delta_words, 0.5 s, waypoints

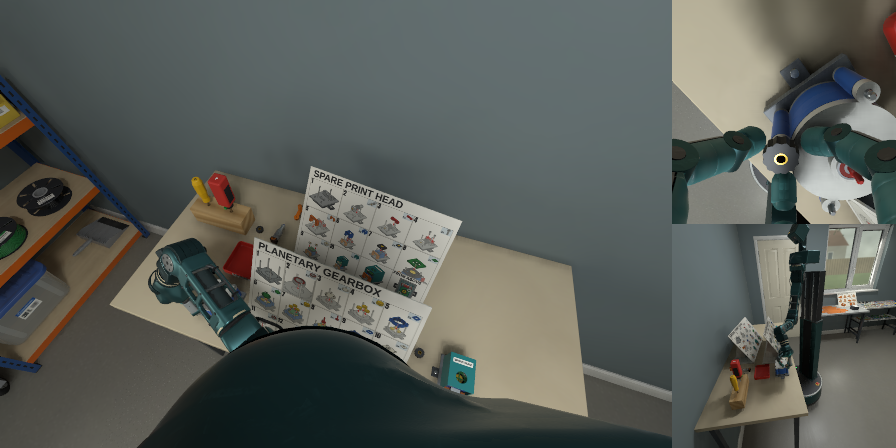R -374 768 283, 1 100 1, 100 -1 8, 30, tips 0 -23 153, 20 11 152, -20 12 152. Base. Camera 861, 0 82 57, 100 0 0

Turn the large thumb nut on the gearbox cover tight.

R left 1 up 1 tipnear 1 ccw 63 open 2t500499500i501500500m499501500 B500500500
